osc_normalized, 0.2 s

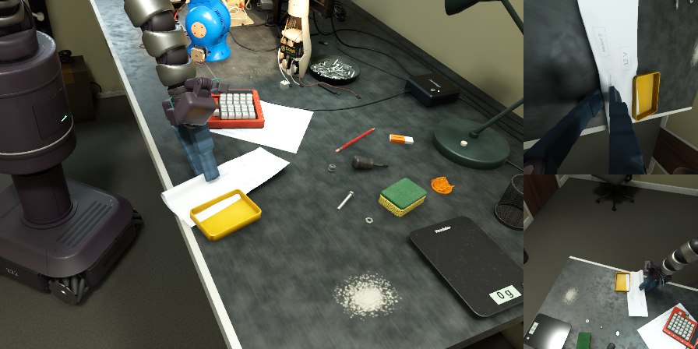R 721 -147 23, 43 -20 -88, 79 -38 48, 17. Camera 1069 -870 713, -23 73 -65, 93 36 8

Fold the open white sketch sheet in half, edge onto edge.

[0.007, -0.003, 0.025, -0.033, -0.073, -0.002, 0.40]
